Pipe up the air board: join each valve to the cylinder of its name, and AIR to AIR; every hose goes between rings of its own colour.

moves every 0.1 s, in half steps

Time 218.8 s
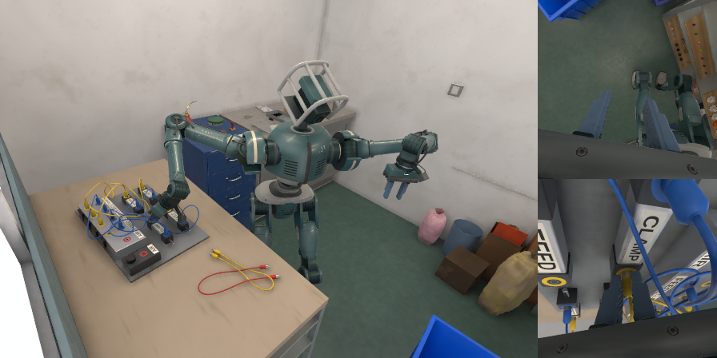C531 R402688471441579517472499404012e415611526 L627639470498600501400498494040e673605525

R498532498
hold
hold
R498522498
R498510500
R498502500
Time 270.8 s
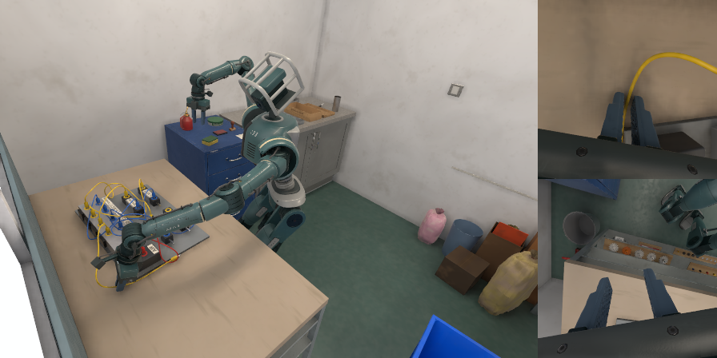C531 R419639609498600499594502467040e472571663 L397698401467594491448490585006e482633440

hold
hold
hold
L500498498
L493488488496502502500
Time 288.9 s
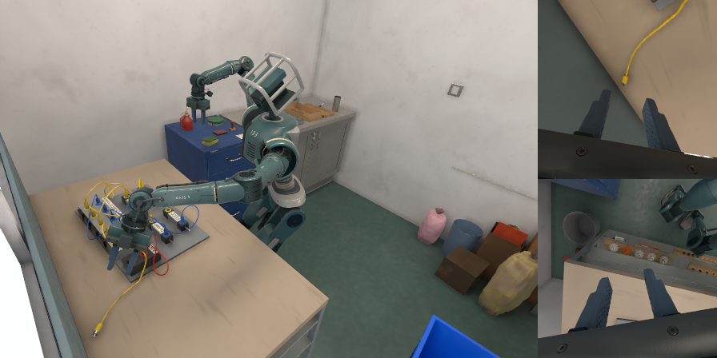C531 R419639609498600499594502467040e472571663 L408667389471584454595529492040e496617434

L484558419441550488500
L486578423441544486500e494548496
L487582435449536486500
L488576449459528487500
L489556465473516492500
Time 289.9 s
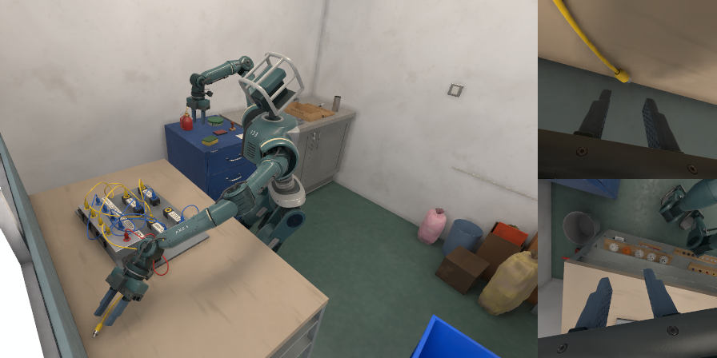C531 R419639609498600499594502467040e472571663 L402690368456557430585500447039e490631436

L485512489
L472522480
L471530484
L481530489
L492524495
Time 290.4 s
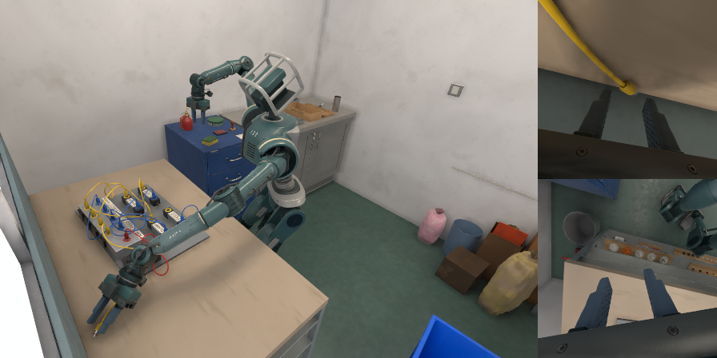C531 R419639609498600499594502467040e472571663 L397696365457557431585500447039e481638441

L498518496
L500514498
L500514500
hold
hold
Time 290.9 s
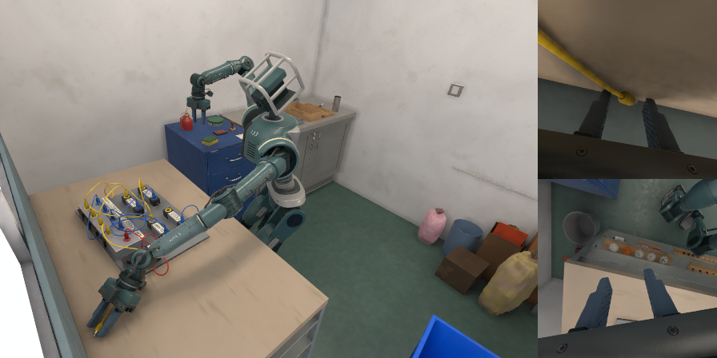C531 R419639609498600499594502467040e472571663 L397698364456557430585500447039e479641442

hold
L500510502502502498475
hold
L500510502500500498500
hold
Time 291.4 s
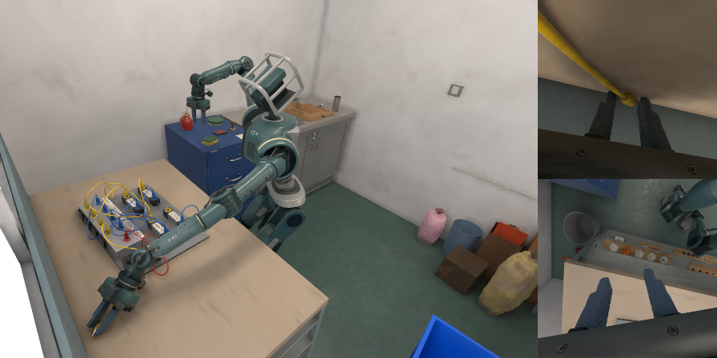C531 R419639609498600499594501467040e472571663 L396698365455557431584501446022e479641443

hold
hold
L510510497
L512510501
L512510503502500498485
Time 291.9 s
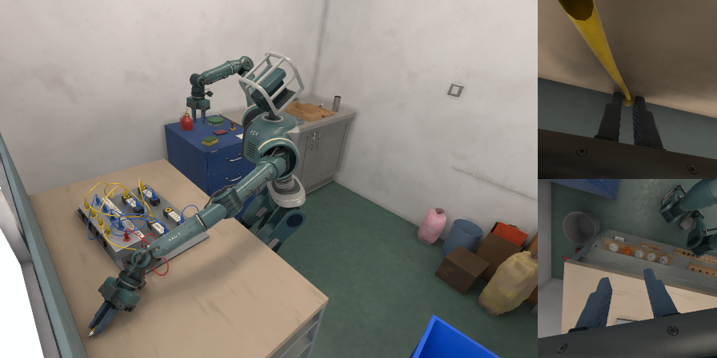C531 R419639609498600499594501467040e472571663 L397698365455556431584501446015e480640442

L510510503
hold
L506510502500498496500
hold
hold
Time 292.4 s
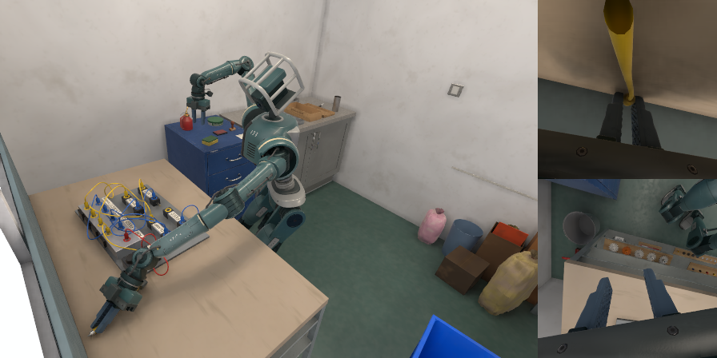C531 R419639609498600499594502467040e472571663 L397698366455556430585501447012e481639441

hold
L509490509506498500500
L516468521510496501500
L517436541521488513500
L518416561534480524500
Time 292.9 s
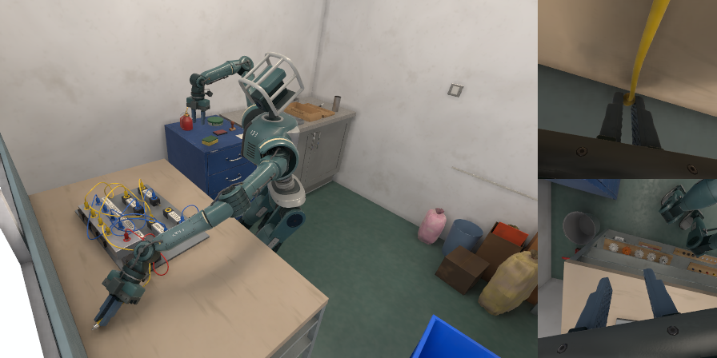C531 R419639609498600499594502467040e472571663 L400692370456560433586507450012e488633437

L515402573545474533500
L515398575551470534500
L512392575553464536500
L505388574555460538500
L501384572557456538500e522466498
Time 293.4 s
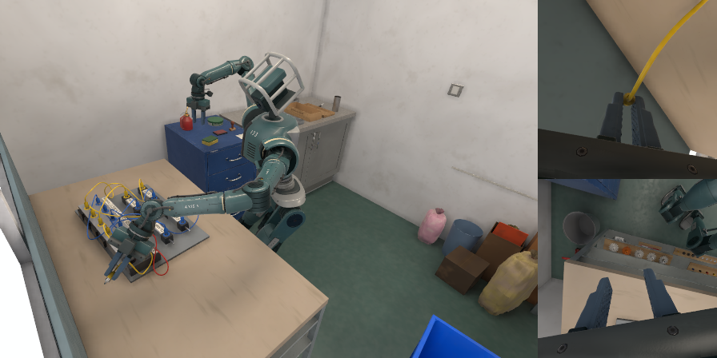C531 R419639609498600499594501467040e472571663 L404664389453572449587548487012e504623431

L501384570557452536500e514464503
L501384570557450534500
L501386574556448532500
L502386576556446528500
L502392580556446526500
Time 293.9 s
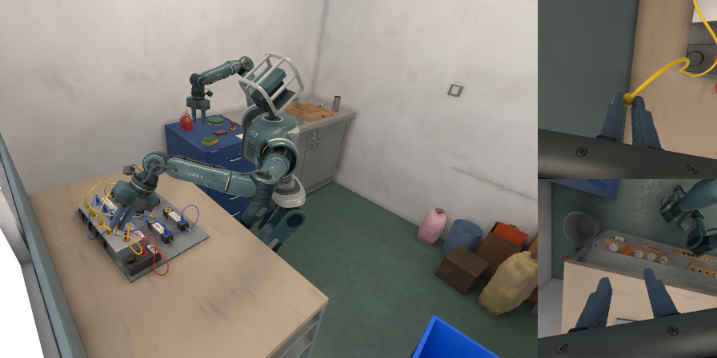C531 R419639609498600499594502467040e472571663 L405635407450579466562561551012e505614433

L501410592554442526500e485464511
L502436606552436524500e493468511
L503470622546432523500e493476509
L503500628540430521500e488486507
L502518632538430519500e479488510
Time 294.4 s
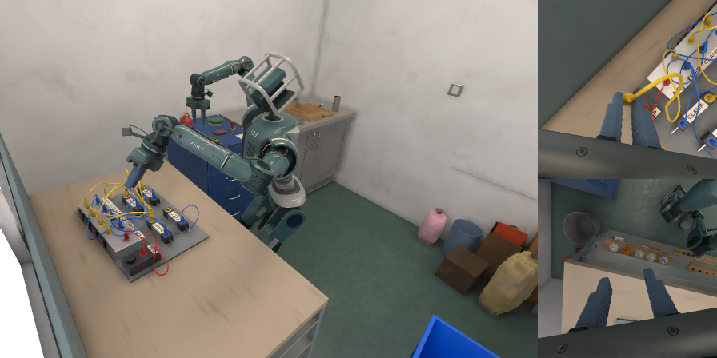C531 R419639609498600499594502467040e472571663 L407621435449582472508537593012e502607435

L502526632535432517500e469484514
L503542626531438516500e463486517
L505560618525446514500
L504578606519456511500
L503590596513462509500
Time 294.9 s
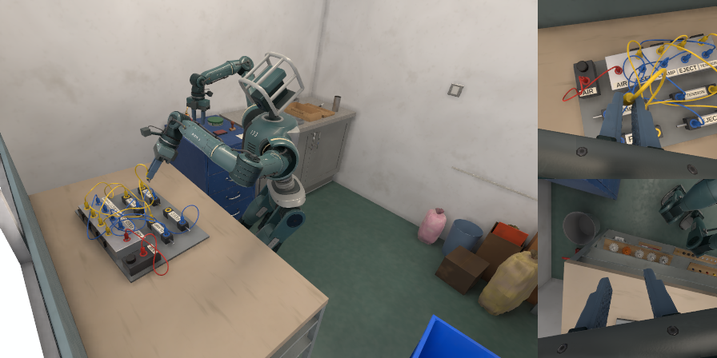C531 R419639609498600499594502467040e472571663 L409634467454582467457511589012e492605439

L503598592511466507500
L505600590509468507500e436510531
L504604584508470505500e432516535
L503606574508474505500e435524537
L504610550506482504500e448536528
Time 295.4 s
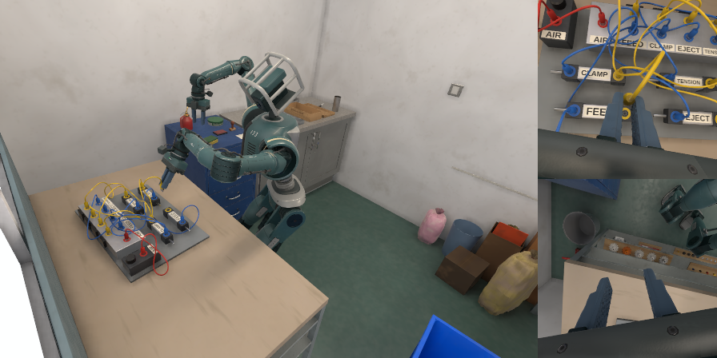C531 R419639609498600499594502467040e472571663 L410660488459583461433502574012e475609448

L502604526e465538517
L503582508502496502500
L502556502
L500528500500500500500
hold
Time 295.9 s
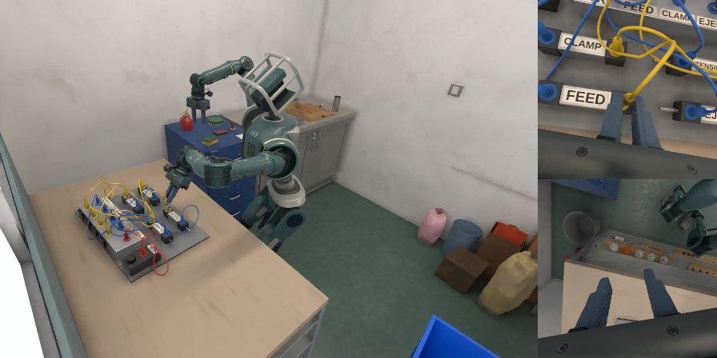C531 R419639609498600499594502467040e472571663 L410679492460583461430500571012e470617450

hold
hold
L504508500
L506516498
L506522498
L504520498
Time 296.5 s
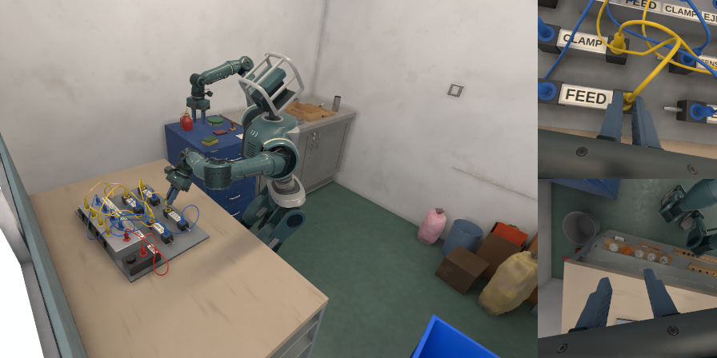C531 R419639609498600499594502467040e472571663 L411681492460583461430500572012e470618450

L502520500
L500518500
L500524500
L502534500
L502544500
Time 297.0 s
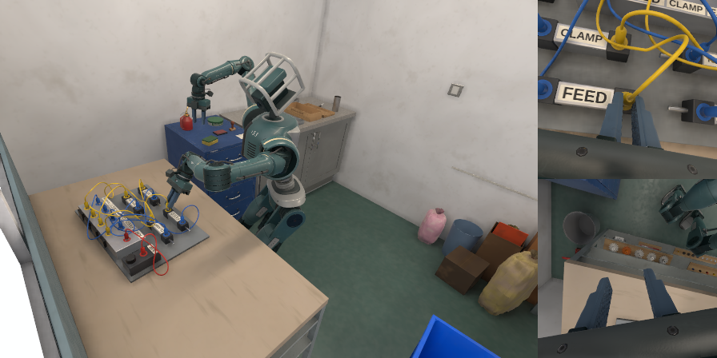C531 R420639609498600499594502467040e472571663 L411685492458582460430499571012e469620450

L502554498
L500554498
L502546500
L502546500505502492500
hold
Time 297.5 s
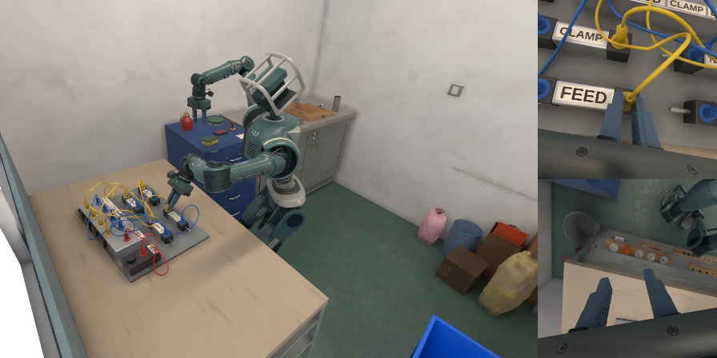C531 R420639609498600499594502467040e472571663 L411686491457580459430499571012e469622450

hold
L502530500e500502500
L500516500
L500504500
L500496502
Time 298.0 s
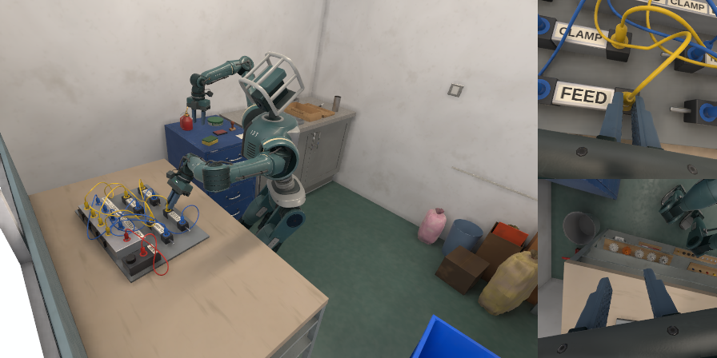C531 R419639609498600499594502467040e472571663 L411686491458582460430500572012e469620450

L500494502
hold
hold
hold
L500500500
hold
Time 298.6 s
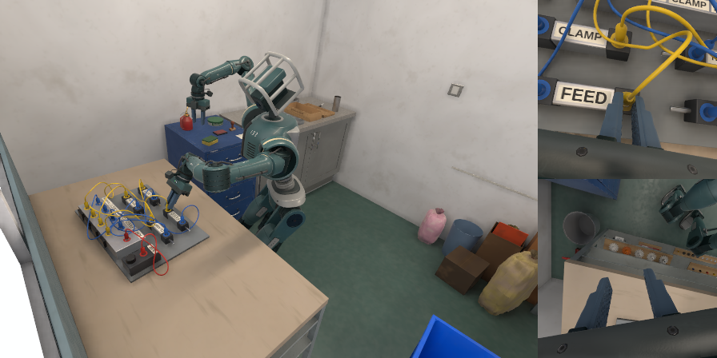C531 R419639609498600499594502467040e472571663 L411686491460583461430500572012e469620450

hold
hold
L500500500500500500512
hold
hold
hold
